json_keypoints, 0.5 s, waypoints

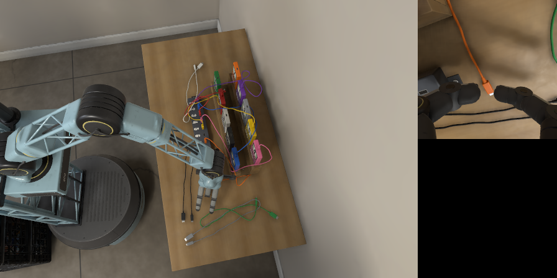R 756 -73 50, -5 -4 -100, -24 -97 5, 17, tips 0 -21 158, 30 124 157, 0 19 160, -30 125 157. Base. Camera 737 -374 1420, 2 35 -94, 100 -6 0
{"arm": {"points": [762.0, -68.6, 169.4, 760.7, -55.5, 48.7, 752.0, -91.0, 50.5], "thumb": [0.0, -21.2, 158.0], "index": [30.3, 124.4, 157.4], "middle": [0.0, 18.7, 160.2], "ring": [-30.3, 124.6, 156.9]}, "base": [0.0, 0.0, 0.000]}

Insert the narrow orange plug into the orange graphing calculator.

{"arm": {"points": [756.7, -72.8, 128.0, 755.8, -59.7, 7.3, 747.0, -95.6, 9.1], "thumb": [0.0, -21.7, 157.7], "index": [30.3, 125.0, 157.0], "middle": [0.0, 18.9, 160.6], "ring": [-30.3, 124.8, 156.7]}}
